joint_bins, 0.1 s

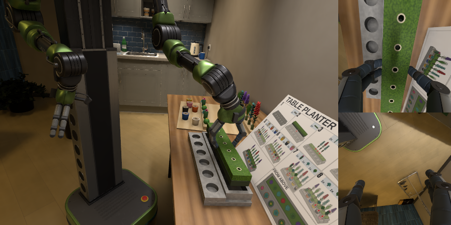R joints -2 -41 117 1 -107 34, 137 -267 119, 7 -35 -93, 89 -40 22, 126, tips 0 -75 146, 12 74 147, -12 74 147. L joints -19 19 60 -38 -63 -106, 592 109 100, -1 -1 -100, 73 68 -2, 49, tips 0 34 145, 12 -32 146, -12 -32 146. Torso joints 828. Base. Camera 796 -467 453, -58 71 -40, 75 65 6

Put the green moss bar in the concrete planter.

128 128 128 128 128 128 255 128 128 128 128 128 128 128 128 128 128 128 126 127 129 129 69 128 128 128 128 128 128 128 128 128 128 128 128 128
